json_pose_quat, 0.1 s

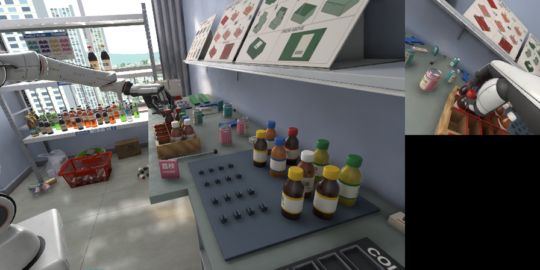R 728 186 966, 39 -20 -90, 80 -41 44, 24, tips 21 42 176, 34 86 177, 9 88 178, -14 61 79, -31 59 72. Base. Camera 291 -667 1219, 55 74 -39, 78 -63 -8
{"arm": {"position": [0.728, 0.186, 0.966], "rotation": [0.192, 0.831, 0.509, 0.118], "gripper": 0.024, "thumb": [0.021, 0.042, 0.176], "index": [0.034, 0.086, 0.177], "middle": [0.009, 0.088, 0.178], "ring": [-0.014, 0.061, 0.079], "little": [-0.031, 0.059, 0.072]}, "base": [0.000, 0.000, 0.000]}

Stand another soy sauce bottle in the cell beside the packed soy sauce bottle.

{"arm": {"position": [0.729, 0.186, 0.973], "gripper": 0.027, "thumb": [0.021, 0.040, 0.176], "index": [0.034, 0.088, 0.177], "middle": [0.009, 0.090, 0.178], "ring": [-0.015, 0.062, 0.079]}}
